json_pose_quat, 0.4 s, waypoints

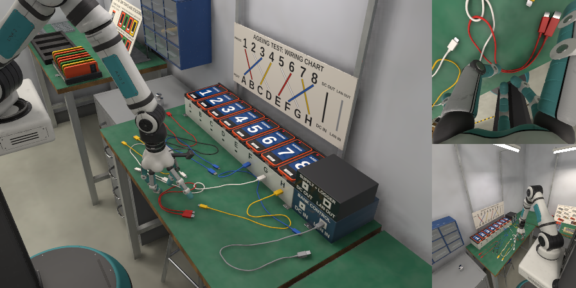R 419 -266 53, 5 0 -100, -100 -5 -5, 28, tips 0 -22 147, 113 -37 129, 13 17 146, -13 18 147, -113 -37 129. Base. Camera 83 -1174 861, 42 71 -57, 86 -51 -1
{"arm": {"position": [0.419, -0.266, 0.053], "rotation": [0.020, -0.726, 0.687, -0.018], "gripper": 0.028, "thumb": [0.000, -0.022, 0.147], "index": [0.113, -0.037, 0.129], "middle": [0.013, 0.017, 0.146], "ring": [-0.013, 0.018, 0.147], "little": [-0.113, -0.037, 0.129]}, "base": [0.000, 0.000, 0.000]}

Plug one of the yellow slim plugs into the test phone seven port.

{"arm": {"position": [0.431, -0.279, 0.054], "rotation": [0.015, -0.860, 0.509, -0.019], "index": [0.112, -0.037, 0.129], "middle": [0.012, 0.018, 0.146], "little": [-0.113, -0.036, 0.129]}}
